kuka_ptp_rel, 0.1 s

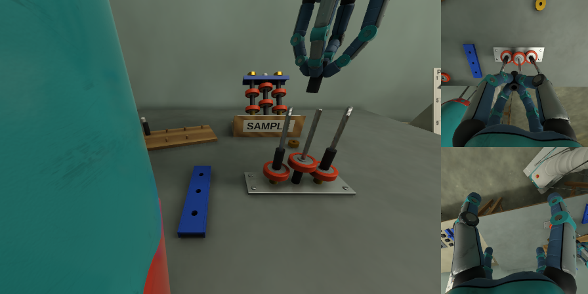R joints 123 57 -89 87 125 -98 -35, 447 -184 368, 0 0 -100, 0 100 0, 126, tips 0 -73 123, 72 0 123, 0 72 123, -72 0 123. L joints 97 66 -76 122 -72 87 89, 364 200 210, -1 0 -100, 98 22 -1, 9, tips 0 11 123, 12 0 123, 0 -11 123, -11 0 123. Torso joints 447. Base. Head 58 30. Camera 125 76 215, 46 74 -50, 85 -53 0

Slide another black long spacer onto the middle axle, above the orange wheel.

L: PTP_REL {A1 -0.27, A2 -0.45, A3 -0.22, A4 -0.11, A5 -0.47, A6 -0.29, A7 0.21}
L: GRIP(0.0)
